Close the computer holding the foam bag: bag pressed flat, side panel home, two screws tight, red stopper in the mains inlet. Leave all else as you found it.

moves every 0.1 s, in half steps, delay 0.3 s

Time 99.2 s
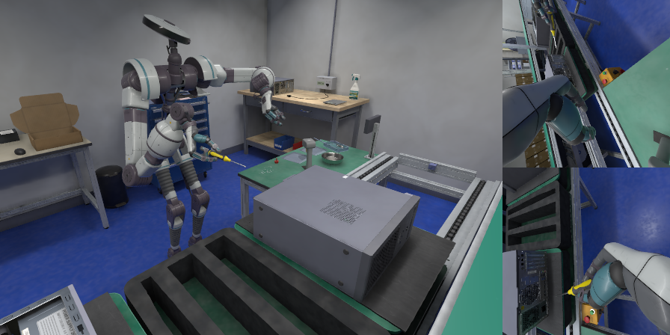C524 R463611542591539487459580456008t523538653i525575655m509556579e359656580 L542599640575565494533470590024t521473653i522411655m509446593e520553777

R542494584523488494500e527492493
R541496587523486494500e519492487
R537496588523486494500e514492484
R533496589523488494500e510490483
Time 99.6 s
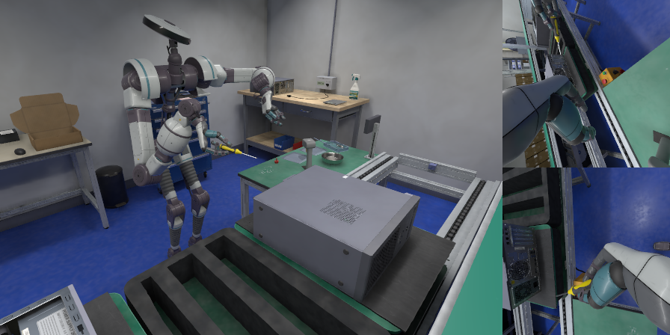C524 R473610561593536500466588467008t523538653i525575655m509556579e367656582 L542599640576565494533470590024t521473653i522411655m509446593e520552777

R520494592523488494500e512500505
R505490590521488495500e519514543
R493490578517490496500e521524565
R489490563514494497500e518520563
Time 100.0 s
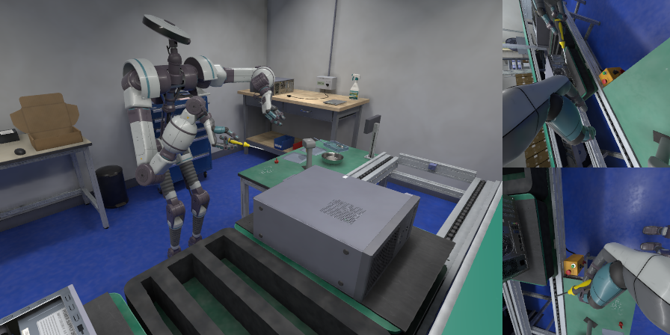C524 R481609580594531513472594480008t523538653i525575655m509556579e370654580 L542599640575565494533470590024t521473653i522411655m509446593e520552777

R492494548510494498500e513516550
R496496532506496499500e509510535
R498498515504498499500e505506519
hold
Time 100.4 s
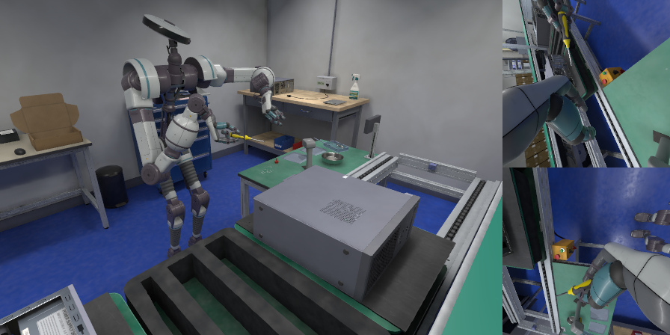C524 R480607596594526521476596489008t523538653i525575655m509556579e374658592 L542599640575565494533470590024t521473653i522411655m509446593e520552777

R500500500
hold
hold
Rt503523493 B500501500
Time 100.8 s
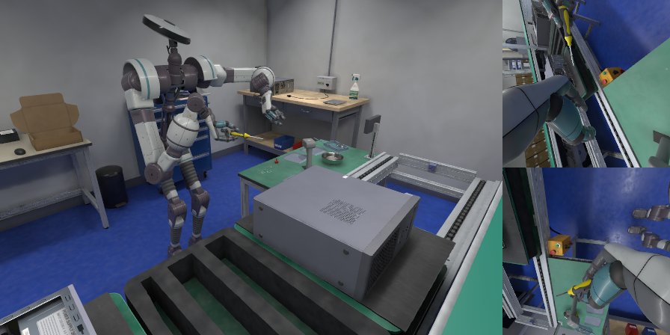C524 R479607599594525523476597491008t523538653i525575655m509556579e375659595 L542599640575565494533470590024t521473653i522411655m509446593e520552777

B500503500
B500505500
B500507500
B500510500
B500512500
